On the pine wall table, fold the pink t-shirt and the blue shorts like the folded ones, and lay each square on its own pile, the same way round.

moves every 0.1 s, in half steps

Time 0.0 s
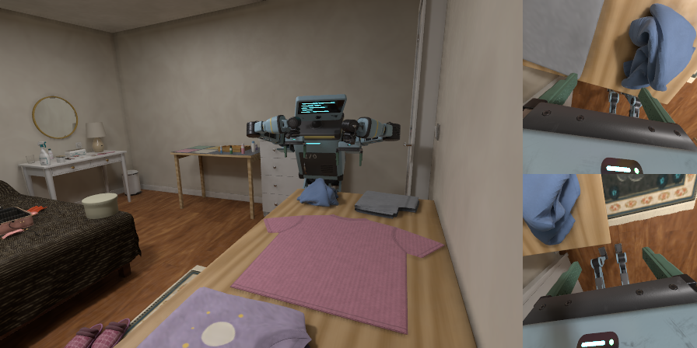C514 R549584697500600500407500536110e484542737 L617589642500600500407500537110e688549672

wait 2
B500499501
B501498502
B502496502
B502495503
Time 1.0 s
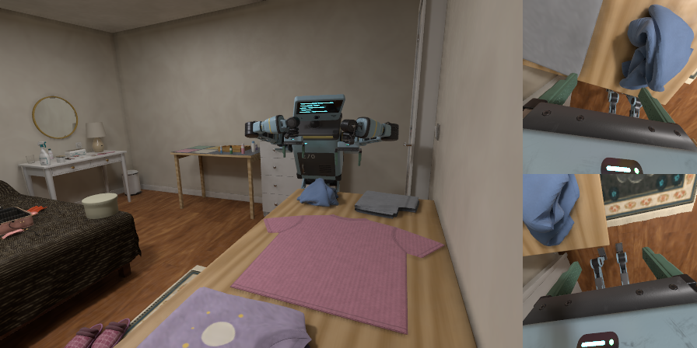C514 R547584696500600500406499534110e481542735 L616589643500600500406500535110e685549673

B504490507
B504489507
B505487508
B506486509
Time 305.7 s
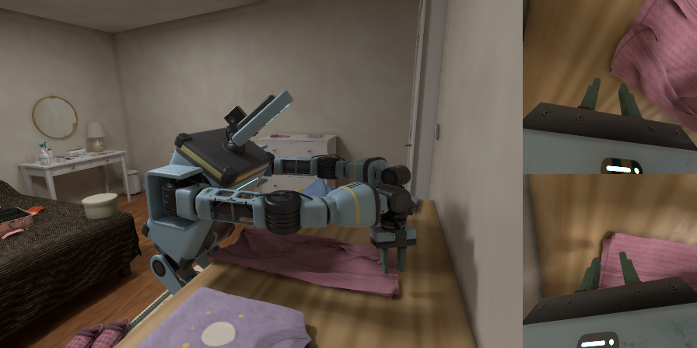C514 R589622434503600495400503499034e510571426 L610621484500600500400500509034e568570549

R494508485505530502500 L500512483500524500500
R494508485503530503500 L501512485500522500500
R496508489503528501500 L501514485500520500500
R496508491503524501500 L499514485500520500500
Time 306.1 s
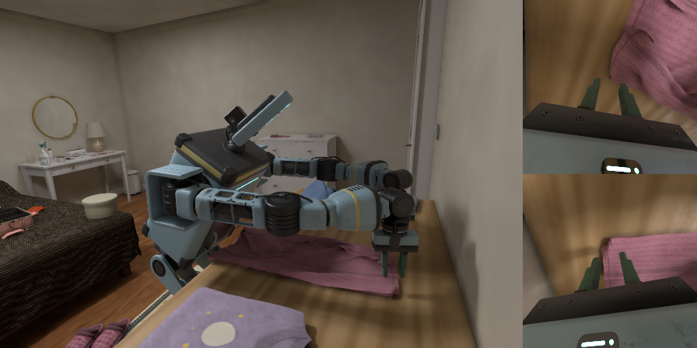C514 R588624431501600497402502520034e510571425 L610624480500600500403500526034e567571544

R496510489503524501500 L499512487500518500500
R496510491503522501500 L499510487500516500500
R498510490502520499500 L500510489500514500500
R499508492502518499500 L500510489500514500500
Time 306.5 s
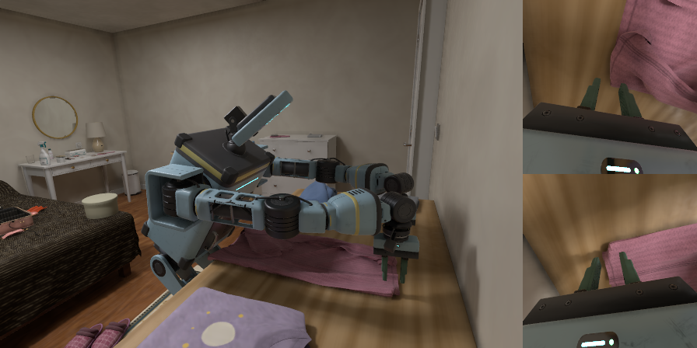C514 R587626429500600499407501536034e510573425 L610626478500600500407500537034e565572541

R498506494502516499500 L500508489500514500500
R499506496503514501500 L501506491500510500500
L500504496499506498500
R500502500500502500500
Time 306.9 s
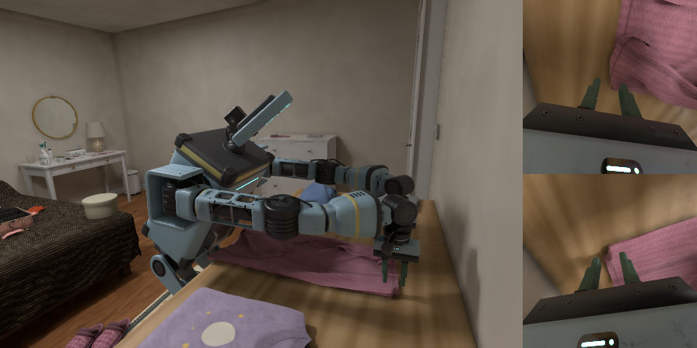C514 R587627428500600500410500543034e510573425 L610627476500600499410500544034e564573539

hold
hold
L485498510501500502506e510494526
L467494521501500502510
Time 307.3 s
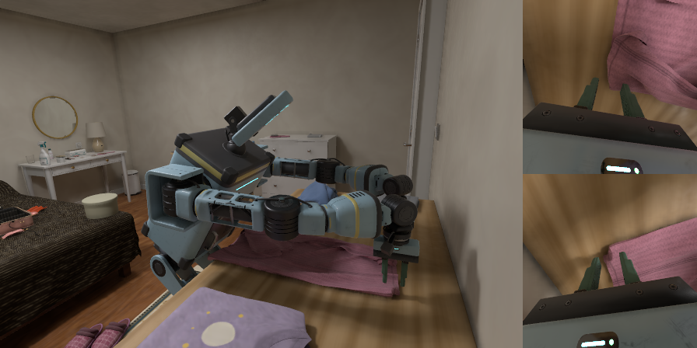C514 R587627428500600500410500543034e510573424 L608627478500600500410500544044e565572541

L456492530
L446494533500500500507
L442496537
L438494539500500500507
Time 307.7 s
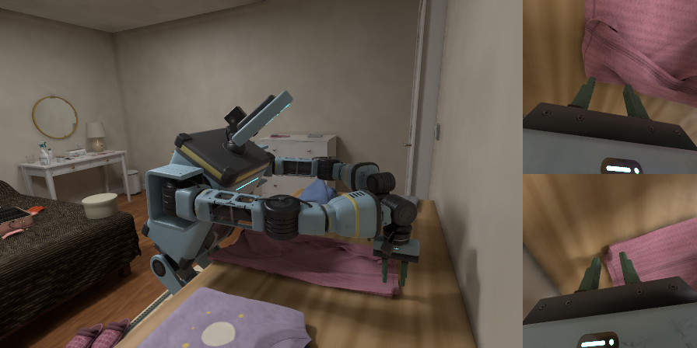C514 R587627428500600500410500543034e510573424 L597625485501600500410501544057e570573556

L432496541
L427498545501500502508e505502564
L422500547e503502563
L416502549501500502508e501504558
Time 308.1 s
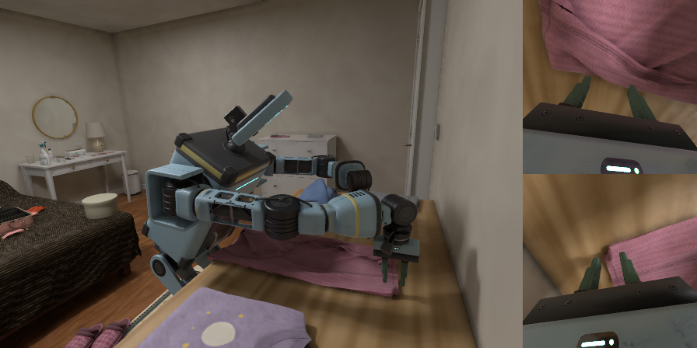C514 R587627428500600500410500543034e510573424 L581625495501600500410501544073e571574570

L410508550e498510556
L410510550501500502508e497510553
L419512546e496510545
L433514537501500502503e496510534
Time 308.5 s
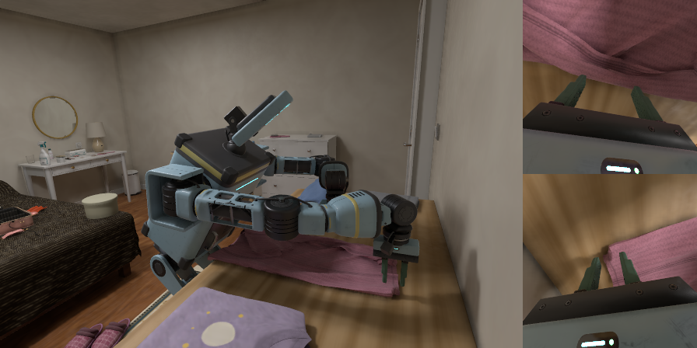C514 R587627428500600500410500543034e510573424 L563627506501600500410501544085e571576581

L457516523
L478518510
L491520504
L494522502
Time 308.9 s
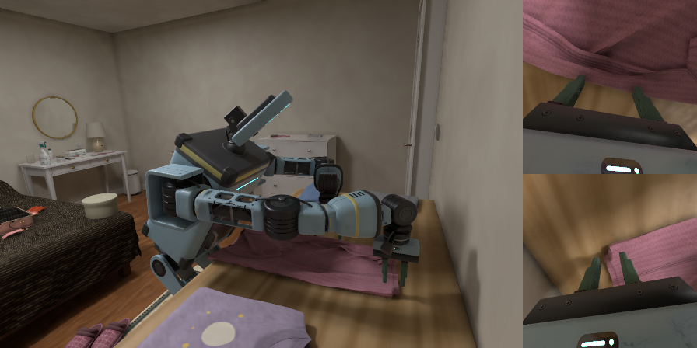C514 R587627428500600500410500543034e510573424 L558631508500600500410500544085e570578584

L496522501
L497520499
L499518498
L499516498
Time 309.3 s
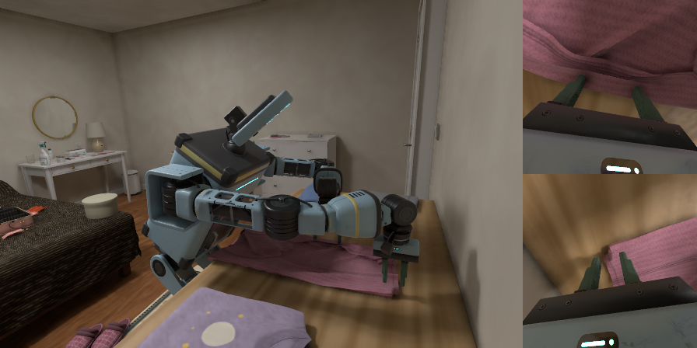C514 R587627428500600500410500543034e510573424 L558635508500600500410500544085e570580584

hold
hold
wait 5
L499502498
L498504494
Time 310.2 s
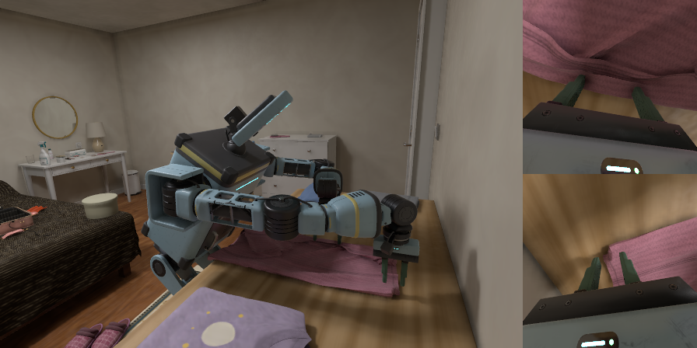C514 R587627428500600500410500543034e510573424 L558636508500600500410500544085e570581584

L496506491
L494504490
L492502486
L492502484
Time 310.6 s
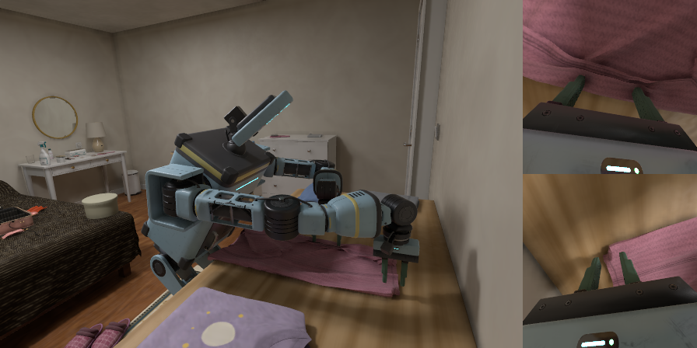C514 R587627428500600500410500543034e510573424 L556636505500600500410500544085e570582581

L492502479
L490500478
L489500476
L489500476
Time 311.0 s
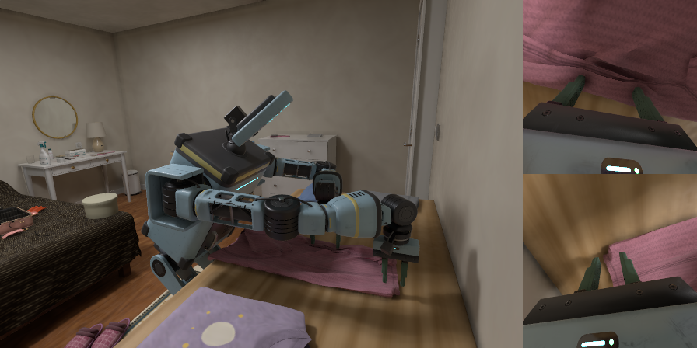C514 R587627428500600500410500543034e510573424 L554636501500600500410500544085e570582576

L489502476
L489502476
L490500480
L492500484
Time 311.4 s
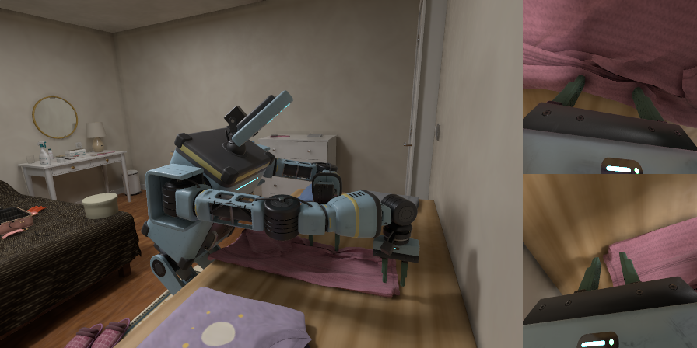C514 R587627428500600500410500543034e510573424 L552637496500600500410500544085e570583571

hold
hold
hold
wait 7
L501502502e501494504
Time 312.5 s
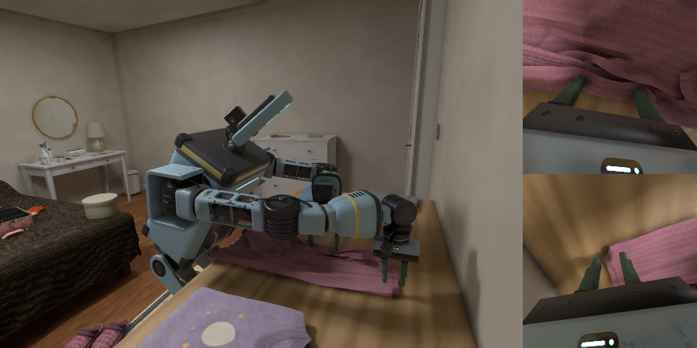C514 R587627428500600500410500543034e510573424 L551636495500600500410500544085e570583570

L504502505
L505502509
L507502512
L508500516
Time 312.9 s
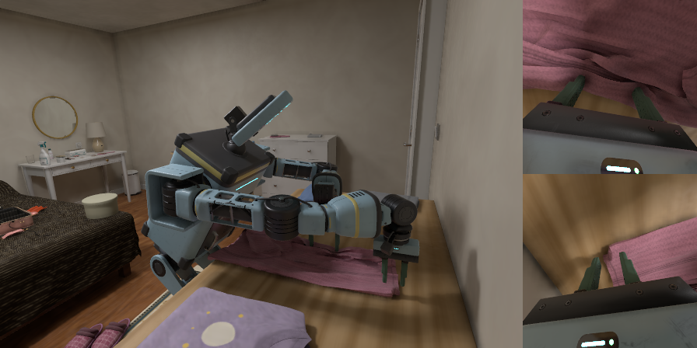C514 R587627428500600500410500543034e510573424 L552637497500600500410500544085e570582572

L508500521
L509502522
L511502524
L511500524
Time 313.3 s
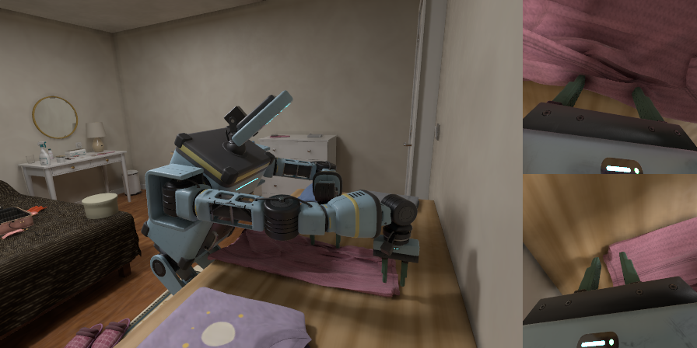C514 R587627428500600500410500543034e510573424 L554637501500600500410500544085e570582577

L510500522
L509502518
L508502516
L504502511
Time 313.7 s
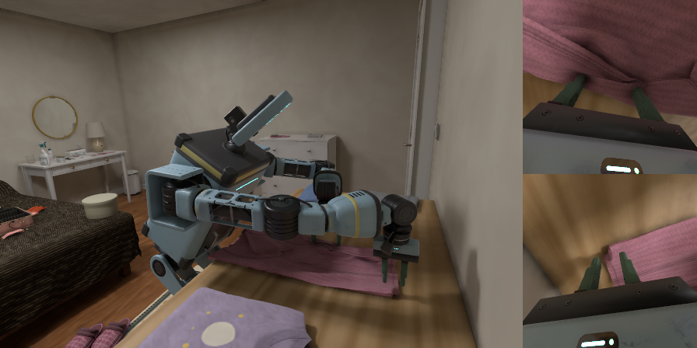C514 R587627428500600500410500543034e510573424 L556637505500600500410500543085e570582581

L503504507
L501506504
L501508502
hold
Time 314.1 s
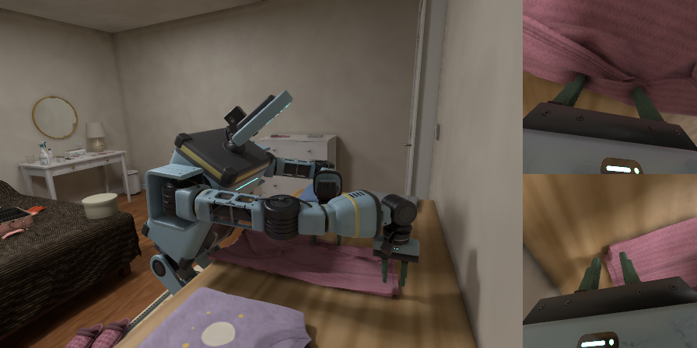C514 R587627428500600500410500543034e510573424 L557637506500600500410500543085e570582582

L501506502500500500500
hold
hold
hold
L500502500
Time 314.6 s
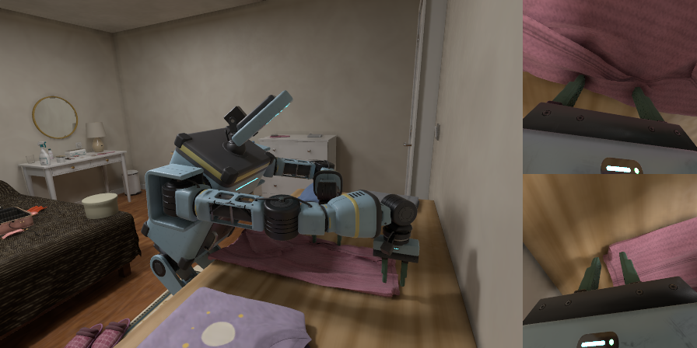C514 R587627428500600500410500543034e510573424 L557638506499600500410500543085e570582582

L499500496499500498497
L498494494
L498486494500500500490
L499478496
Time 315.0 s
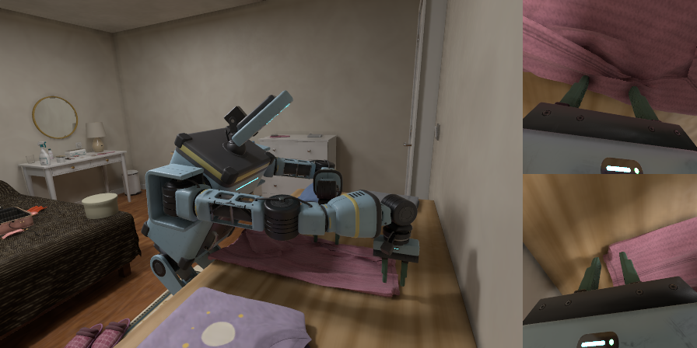C514 R587627428500600500410500543034e510573424 L556635505500600500410500543072e570582582

L501470497500500500490
L499464498499500498490
L499462498e503474497
L500464500500500500500
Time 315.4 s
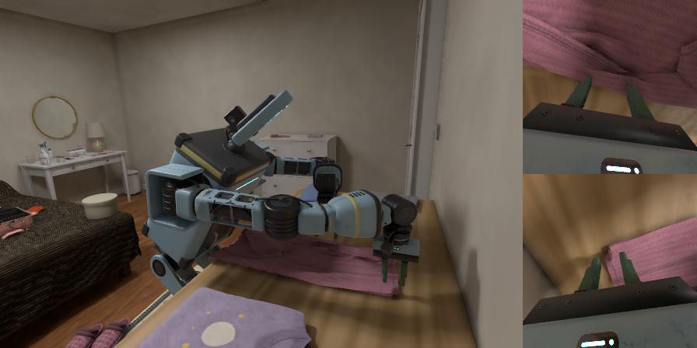C514 R587627428500600500410500543034e510573424 L556628505501600500410501543062e570578581

L500470500
L500484500
L500494500500500500497
hold
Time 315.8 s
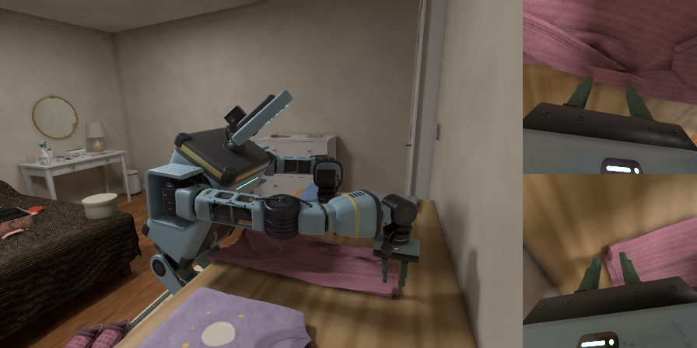C514 R587627428500600500410500543034e510573424 L556625505500600500410500543059e571576581

L500500500
L504500499
L518498491
L535498480500500500496
L549498472
